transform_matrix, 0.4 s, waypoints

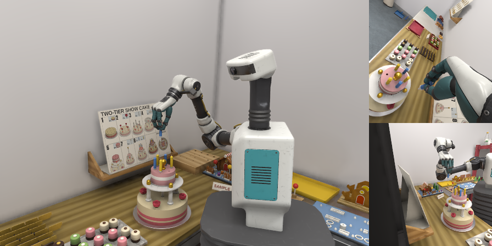R 420 -280 373, 6 8 -100, 58 81 10, 2, tips 15 38 124, 24 52 125, 6 57 125, -10 43 56, -22 42 51. Base. Camera 69 837 691, 21 -95 -25, -97 -23 4
matrix: -0.811 0.582 0.058 0.420 0.584 0.808 0.078 -0.280 -0.001 0.097 -0.995 0.373; gripper: 0.002; thumb: 0.015 0.038 0.124; index: 0.024 0.052 0.125; middle: 0.006 0.057 0.125; ring: -0.010 0.043 0.056; little: -0.022 0.042 0.051
base: 0.000 0.000 0.000

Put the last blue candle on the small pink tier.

matrix: -0.987 0.163 0.006 0.359 0.163 0.981 0.109 -0.196 0.012 0.108 -0.994 0.319; gripper: 0.000; thumb: 0.013 0.049 0.120; index: 0.023 0.050 0.124; middle: 0.006 0.048 0.121; ring: -0.010 0.044 0.055
